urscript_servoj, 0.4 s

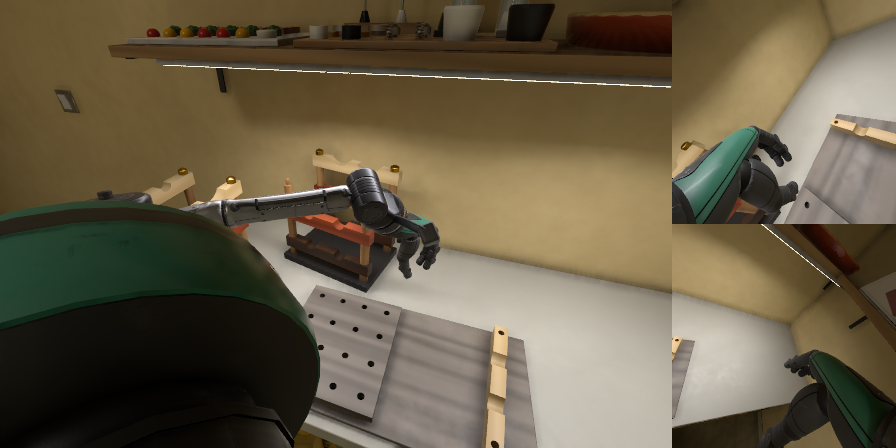R joints 73 28 -42 112 48 -116 54, 464 -92 423, 0 0 -100, 100 0 0, 96, tips 15 -12 123, 21 106 124, 4 106 125, -13 107 122, -28 104 102. L joints -20 75 17 121 54 -57 35, 444 376 212, 8 -2 -100, -100 -5 -8, 29, tips 15 -25 124, 24 -68 125, 6 -69 125, -10 -40 66, -21 -39 60. Torso joints 388. Base. Head 56 33. Camera 58 74 617, 47 69 -55, 82 -57 -1
servoj([1.2703, 0.4833, -0.7339, 1.9608, 0.8330, -2.0182, 0.9364]) # right
rq_move(0) # right
set_thumb([0.015, -0.012, 0.123]) # right
set_index([0.021, 0.106, 0.124]) # right
set_middle([0.004, 0.106, 0.125]) # right
set_ring([-0.013, 0.107, 0.122]) # right
set_little([-0.028, 0.104, 0.102]) # right
servoj([-0.3554, 1.3050, 0.2925, 2.1123, 0.9433, -0.9865, 0.6059]) # left
rq_move(179) # left
set_thumb([0.015, -0.025, 0.124]) # left
set_index([0.024, -0.068, 0.125]) # left
set_middle([0.006, -0.069, 0.125]) # left
set_ring([-0.010, -0.040, 0.066]) # left
set_little([-0.021, -0.039, 0.060]) # left
set_torso([0.388])
set_base([0.000, 0.000, 0.0000])
set_head([0.9690, 0.5698])

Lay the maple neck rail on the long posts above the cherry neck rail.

servoj([1.2718, 0.4823, -0.7337, 1.9598, 0.8333, -2.0190, 0.9364]) # right
servoj([-0.1593, 1.3778, -0.0398, 2.0840, 1.0678, -0.7614, 0.3808]) # left
rq_move(178) # left
set_thumb([0.015, -0.024, 0.124]) # left
set_little([-0.021, -0.040, 0.060]) # left
set_base([0.000, 0.000, -0.0001])
